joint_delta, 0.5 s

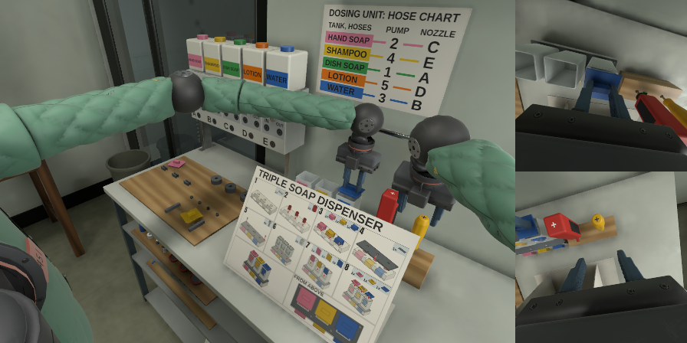R joints 91 65 -87 114 -103 80 -131, 766 -371 259, 33 1 -94, 1 -100 -1, 57. L joints 92 6 -96 68 93 -85 63, 888 -165 176, 0 1 -100, 1 -100 -1, 29. Torso joints 612. Base. Camera 163 -458 669, 62 59 -52, 68 -73 0

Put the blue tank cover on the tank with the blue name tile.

L505502491504508506501491
